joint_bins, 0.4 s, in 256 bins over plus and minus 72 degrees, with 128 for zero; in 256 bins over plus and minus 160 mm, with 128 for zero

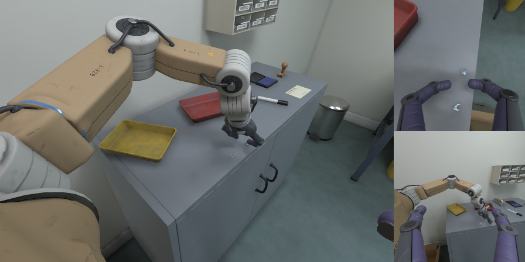R joints 120 53 -98 144 -2 -7 -154, 278 4 353, 15 99 -7, 98 -15 -8, 126, tips 0 -74 146, 0 74 147. L joints 108 35 -114 93 -64 -15 -112, 547 306 30, 47 10 -88, 19 -98 -1, 28, tips 0 23 130, 0 -22 131. Torso joints 407. Camera 91 61 467, 55 55 -63, 71 -71 0

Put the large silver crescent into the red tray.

129 128 129 128 128 128 130 255 128 128 128 128 128 128 124 95 110 55 123 186 104 58 128 128 128 128 128 128 126
